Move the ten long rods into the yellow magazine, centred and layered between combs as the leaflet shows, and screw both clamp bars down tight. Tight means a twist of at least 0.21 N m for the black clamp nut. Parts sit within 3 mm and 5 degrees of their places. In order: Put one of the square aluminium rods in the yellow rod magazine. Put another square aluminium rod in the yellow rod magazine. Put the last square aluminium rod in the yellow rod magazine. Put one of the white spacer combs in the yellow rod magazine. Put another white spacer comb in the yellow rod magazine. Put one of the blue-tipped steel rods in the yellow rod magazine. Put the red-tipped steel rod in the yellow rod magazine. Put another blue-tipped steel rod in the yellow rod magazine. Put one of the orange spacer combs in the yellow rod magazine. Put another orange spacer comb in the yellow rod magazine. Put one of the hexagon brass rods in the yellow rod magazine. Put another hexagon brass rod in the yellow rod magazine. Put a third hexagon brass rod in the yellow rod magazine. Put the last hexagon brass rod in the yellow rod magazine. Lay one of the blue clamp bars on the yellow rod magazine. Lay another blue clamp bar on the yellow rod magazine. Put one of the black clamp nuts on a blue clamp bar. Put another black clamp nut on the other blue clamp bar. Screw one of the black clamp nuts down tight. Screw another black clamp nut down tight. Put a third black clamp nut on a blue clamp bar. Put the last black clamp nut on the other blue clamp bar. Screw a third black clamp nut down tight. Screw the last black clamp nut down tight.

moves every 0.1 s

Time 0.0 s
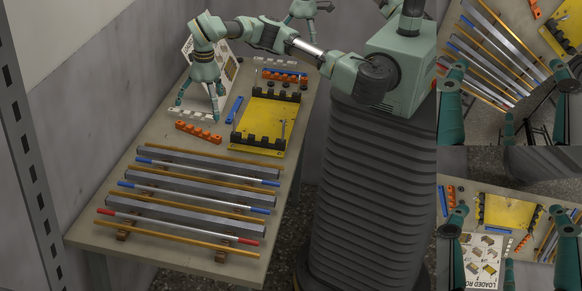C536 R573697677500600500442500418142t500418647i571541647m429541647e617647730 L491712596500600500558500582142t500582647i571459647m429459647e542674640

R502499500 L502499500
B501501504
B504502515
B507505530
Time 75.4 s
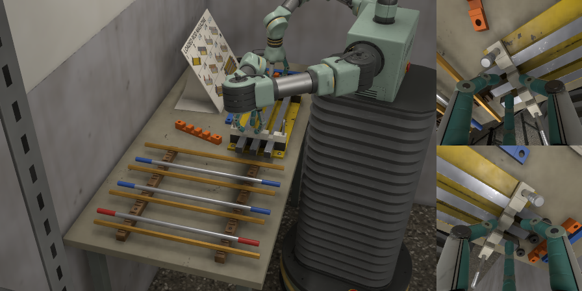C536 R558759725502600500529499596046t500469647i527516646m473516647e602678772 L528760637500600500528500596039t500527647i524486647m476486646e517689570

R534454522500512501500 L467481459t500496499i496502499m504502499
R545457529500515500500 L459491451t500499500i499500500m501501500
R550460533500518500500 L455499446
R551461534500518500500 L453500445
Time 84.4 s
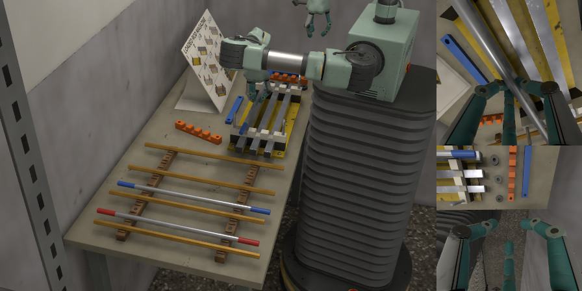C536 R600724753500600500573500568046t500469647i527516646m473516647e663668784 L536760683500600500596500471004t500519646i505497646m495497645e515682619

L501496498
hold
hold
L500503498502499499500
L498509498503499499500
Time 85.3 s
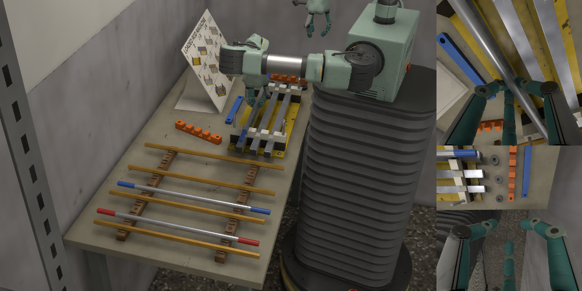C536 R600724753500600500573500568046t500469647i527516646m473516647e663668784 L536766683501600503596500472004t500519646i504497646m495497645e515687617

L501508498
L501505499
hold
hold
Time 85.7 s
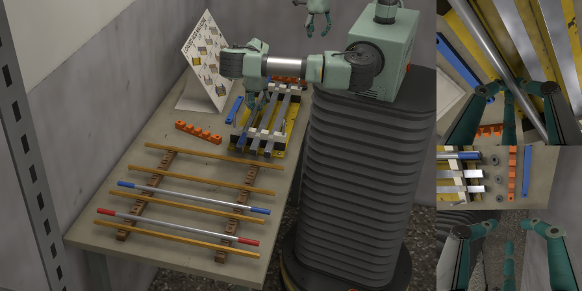C536 R600724753500600500573500568046t500469647i527516646m473516647e663668784 L536769683501600503596500472004t500519646i504497646m495497645e515689617

hold
L501500499t500475486i471516473m528516475
Lt500486493i488507488m512507489
Lt500500499i509495499m492495500
Lt500506501i517490501m484490501
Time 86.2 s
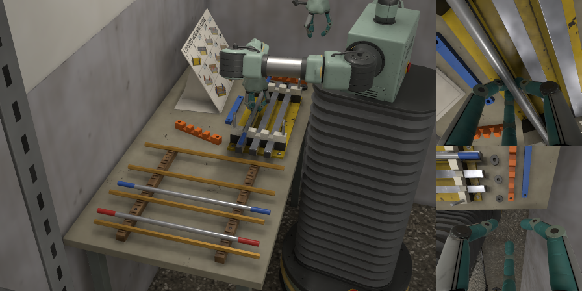C536 R600724753500600500573500568046t500469647i527516646m473516647e663668784 L536770683501600503596500472006t500518645i506496644m494496644e515689617

Lt500507501m485492502
Lt500507502i511494502m489494502
Lt500502501
hold
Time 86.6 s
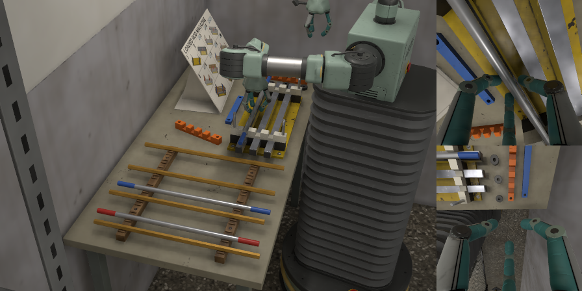C536 R600724753500600500573500568046t500469647i527516646m473516647e662668784 L536769683501600503596500472034t500526647i521488646m479488646e515689617

L500492498
L501480498
L500463498t500501500
L500447496e500470494
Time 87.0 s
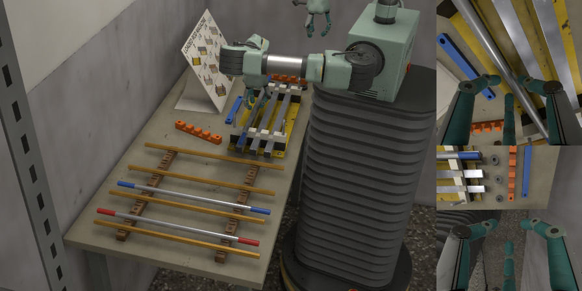C536 R600724753500600500573500568046t500469647i527516646m473516647e662668784 L536763683501600503596500472034t500525647i522488646m478487646e515685617

L498445483
L494457460
L490477439
L487492427
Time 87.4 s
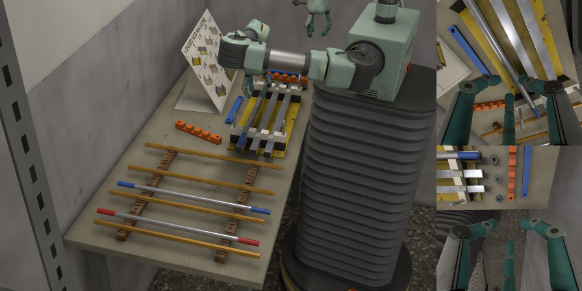C536 R600724753500600500573500568046t500469647i527516646m473516647e662667784 L534747672501600503596500472035t500526647i522487646m478487646e514675603

L486501424
L486504423
L486505424499499500500m499500500
L485504425499497500500
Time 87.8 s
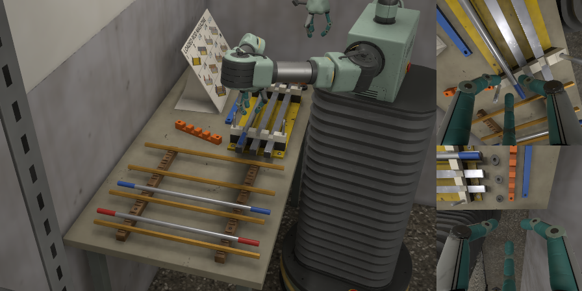C536 R600723753500600500573500568046t500469647i527516646m473516647e663667784 L528749644501600504596500472035t500526647i522487646m478487646e517675573

L482505425499493500500
L479504425499489500500
L476505426499485499500
L472504428499482500500
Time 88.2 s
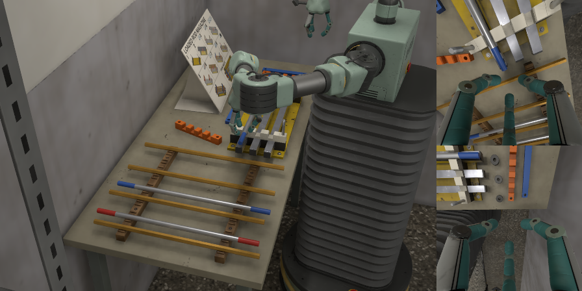C536 R600723753500600500573500568046t500469647i527516646m473516647e663667784 L520751616501600504599500484035t500526647i522487646m478487647e530678546

L469505430499478500500
L466505432498474500500
L464505433498470499500
L462504434498468499500
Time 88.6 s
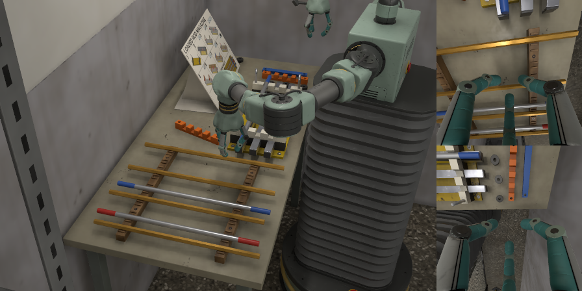C536 R600723753500600500573500568046t500469647i527516646m473516647e662667784 L507753591501600503599499516035t500526647i522487646m478487647e543683530

L461504434499466500500
L461504435498466501500
L461504435498466500500
L461504435498466500500
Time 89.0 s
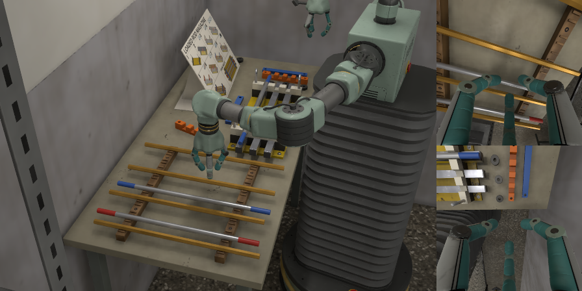C536 R600723753500600500573500568046t500469647i527516646m473516647e662667784 L493755566501600502583498556035t500526647i522487646m478487647e549685525

L461504435499466500500
L461504435498466501500e487497511
L462504438498468501500e481496518
L464505442498470501500
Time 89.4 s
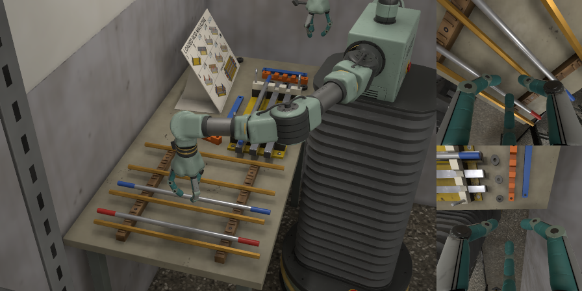C536 R599723753500600500573500568046t500469647i527516646m473516647e662667784 L478757542501600501552498586035t500526647i522487646m478487647e545685528

L471510454498476501500
L481515470499483501500
L490518485499491501500
L496514494
